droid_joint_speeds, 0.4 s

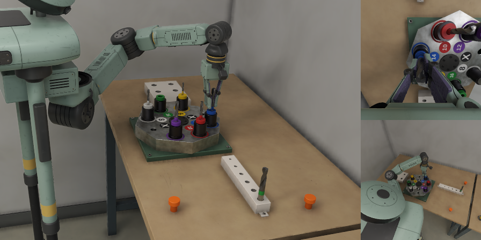R joints -44 109 73 97 68 104 42, 699 -69 146, -1 0 -100, -98 19 1, 13. Torso joints 608. Base. Camera -100 -1281 787, 44 78 -44, 88 -46 5

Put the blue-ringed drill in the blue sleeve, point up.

[0.01, -0.01, 0.00, -0.02, -0.01, 0.01, 0.01, 0.77, 0.000, 0.000, 0.000, 0.000]
